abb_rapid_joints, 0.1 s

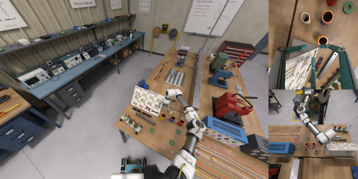R joints 80 48 -78 57 -98 90 49, 648 -381 156, 0 1 -100, -77 64 1, 55, tips 0 -34 199, 29 17 199, -30 17 199. Torso joints 490. Base. Camera 58 -11 1136, 68 -1 -73, -2 -100 0
MoveAbsJ [79.9,47.8,-78.3,57.4,-97.8,89.6,48.9], vmax, fine, tool0;
g_MoveTo 55.3;
Set_thumb [0.0,-34.0,198.9];
Set_index [29.4,17.0,199.2];
Set_middle [-29.6,17.1,199.0];
Set_torso [490.3];
Set_base [0.0,0.0,0.0];

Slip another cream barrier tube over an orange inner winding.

MoveAbsJ [78.8,47.8,-78.1,46.2,-98.1,87.0,37.9], vmax, fine, tool0;
g_MoveTo 55.5;
Set_thumb [0.0,-33.8,198.9];
Set_index [29.5,17.2,199.2];
Set_middle [-29.4,17.0,199.0];
Set_base [0.0,0.1,0.0];
